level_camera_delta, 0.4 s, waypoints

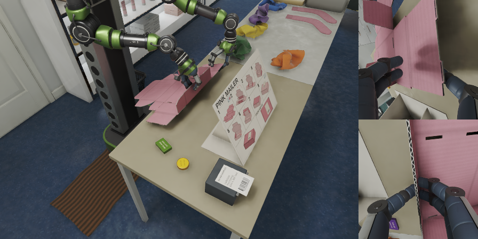R 29 720 875, 21 98 1, -81 16 57, 0, tips 0 -8 144, 12 6 146, -12 6 146. L 161 770 1110, -56 71 -43, 70 68 21, 50, tips 0 34 145, 12 -33 147, -12 -33 147. Base. Camera 1597, -4 73 68, 100 5 0

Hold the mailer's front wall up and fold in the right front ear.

R514535491510500515500t500527483i500475485m500477487 L499513500500500500501t500501500i500500500m500500500 B500500500
